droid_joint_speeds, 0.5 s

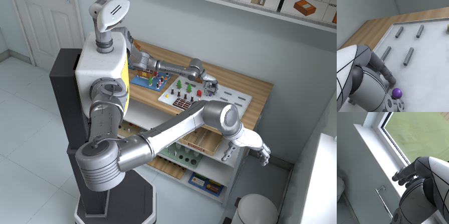R joints 78 108 -66 128 86 -61 46, 543 -443 496, 0 0 -100, 100 0 0, 104, tips 9 -10 133, 25 112 135, 7 113 135, -11 113 131. L joints 9 41 -18 90 30 -49 38, 622 441 20, 5 -20 -98, -97 -23 -1, 18, tips 15 -27 134, 17 -75 136, 6 -47 80, -11 -43 71. Torso joints 842. Base. Camera 251 -1039 1265, 5 72 -69, 100 -3 4

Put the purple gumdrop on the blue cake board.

[0.00, 0.00, 0.00, 0.00, 0.00, 0.00, 0.00, 0.00, 0.000, 0.000, 0.000, 0.000, 0.000, 0.000, 0.000, 0.000, 0.000, 0.000, 0.000, 0.000, 0.00, 0.00, 0.00, -0.01, 0.00, 0.00, 0.00, 0.91, 0.001, -0.011, 0.000, 0.000, 0.013, -0.002, 0.000, 0.000, 0.000, 0.000, 0.000, 0.000, 0.000, 0.000, 0.000, 0.000]
